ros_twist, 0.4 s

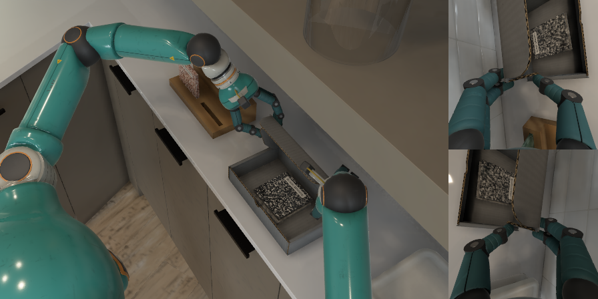R 604 -118 151, 41 45 -79, 83 16 53, 30, tips 0 -24 145, 12 23 146, -12 23 146. L 605 110 149, 42 -46 -78, -83 16 -54, 31, tips 0 24 145, 12 -25 147, -12 -23 146. Base. Camera 91 -538 1002, 35 56 -75, 85 -53 0

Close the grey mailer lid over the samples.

right_twist: {linear: {x: -0.073, y: 0.000, z: -0.083}, angular: {x: 0.00, y: 0.00, z: 0.00}}
right_gripper: {position: 0.030}
right_thumb: {thumb_x: 0.000, thumb_y: 0.000, thumb_z: 0.000}
right_index: {index_x: 0.000, index_y: 0.000, index_z: 0.000}
right_middle: {middle_x: 0.000, middle_y: 0.000, middle_z: 0.000}
left_twist: {linear: {x: -0.075, y: 0.000, z: -0.083}, angular: {x: 0.00, y: 0.00, z: 0.00}}
left_gripper: {position: 0.029}
left_thumb: {thumb_x: 0.000, thumb_y: -0.003, thumb_z: 0.000}
left_index: {index_x: 0.000, index_y: 0.004, index_z: -0.004}
left_middle: {middle_x: 0.000, middle_y: 0.000, middle_z: 0.000}
cmd_vel: {linear: {x: 0.000, y: 0.000}, angular: {z: 0.000}}
